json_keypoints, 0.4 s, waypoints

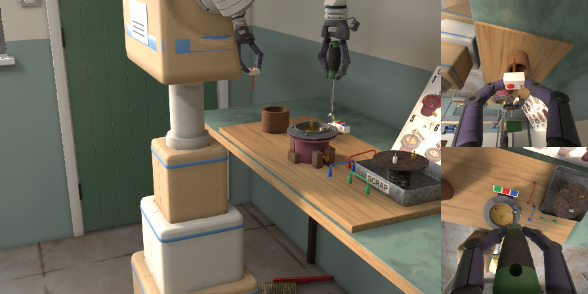R 377 -160 278, 0 -1 -100, 19 -98 1, 19, tips 0 -18 146, 0 18 146. L 331 270 218, 13 -47 -88, 97 26 0, 31, tips 0 24 146, 0 -23 146. Base. Camera -442 -1405 591, 34 88 -34, 93 -37 -1
{"right": {"points": [376.4, -159.0, 397.9, 372.8, -141.0, 277.7, 380.3, -179.7, 278.1], "thumb": [0.0, -17.9, 145.5], "index": [0.0, 18.2, 146.1]}, "left": {"points": [316.4, 326.3, 322.9, 355.9, 277.0, 217.8, 307.0, 263.9, 217.8], "thumb": [0.0, 24.0, 145.6], "index": [0.0, -23.2, 146.4]}, "base": [0.0, 0.0, 0.000]}

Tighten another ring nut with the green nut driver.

{"right": {"points": [376.1, -163.8, 397.0, 374.3, -150.7, 277.1, 379.5, -175.2, 277.0], "thumb": [0.0, 7.5, 132.9], "index": [0.0, -18.1, 126.3]}, "left": {"points": [317.3, 325.8, 323.6, 349.2, 274.3, 218.4, 314.5, 265.5, 218.3], "thumb": [0.0, 13.2, 141.9], "index": [0.0, -7.1, 140.8]}, "base": [0.0, -0.7, 0.000]}
